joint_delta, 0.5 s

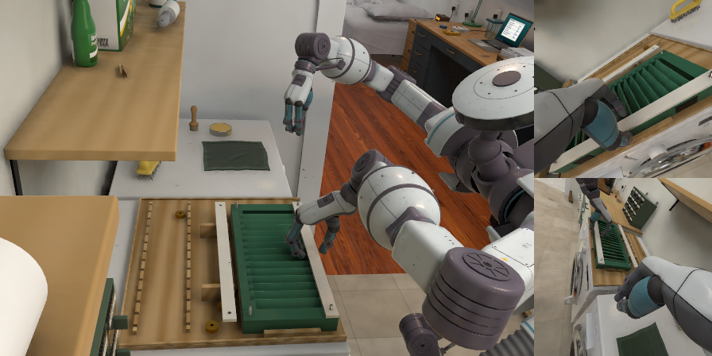R joints 93 88 -31 118 116 -79 -22, 553 -400 191, 0 -1 -100, 57 82 -1, 0, tips 22 51 153, 34 64 155, 9 63 154. L joints 142 43 -96 138 64 -87 97, 579 38 66, -1 -3 -100, -100 1 1, 36, tips 21 -30 153, 29 -86 155, 5 -86 155. Torso joints 269. Base. Camera 873 1059 825, -14 -87 -48, -99 12 7

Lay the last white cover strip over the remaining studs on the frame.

R499499499500499501500501t500502500i499498499m501500500 L524493521431550509432499t500501500i500500500m500500500 T501 B500500500
